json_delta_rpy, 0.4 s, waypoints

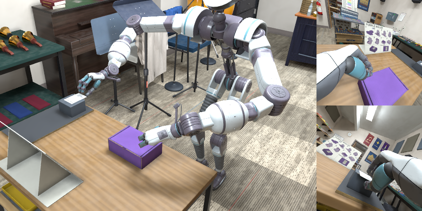R 762 -509 903, 78 4 -63, 63 3 78, 32, tips 21 32 153, 30 84 155, 6 84 154. L 907 143 964, -13 -72 -68, -99 16 1, 0, tips 21 -53 153, 30 -68 155, 5 -63 154. Base. Camera 1724 938 1841, -64 -56 -52, -67 74 2

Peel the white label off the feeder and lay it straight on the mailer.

{"right": {"position": {"x": 25.6, "y": 1.3, "z": -2.4}, "rotation": {"roll": -0.1, "pitch": -0.2, "yaw": -0.3}, "thumb": {"thumb_x": -0.6, "thumb_y": -0.6, "thumb_z": 0.2}, "index": {"index_x": 0.0, "index_y": -0.2, "index_z": 0.1}, "middle": {"middle_x": 0.0, "middle_y": 0.3, "middle_z": 0.5}}, "left": {"position": {"x": -0.4, "y": 0.7, "z": 0.2}, "rotation": {"roll": -0.1, "pitch": 0.0, "yaw": 0.0}, "thumb": {"thumb_x": 0.1, "thumb_y": -2.2, "thumb_z": -0.5}, "index": {"index_x": 0.3, "index_y": 1.5, "index_z": 0.0}, "middle": {"middle_x": 0.0, "middle_y": 0.1, "middle_z": 0.0}}, "base": {"forward": -0.4, "left": 0.1, "turn_left": 0.0}}
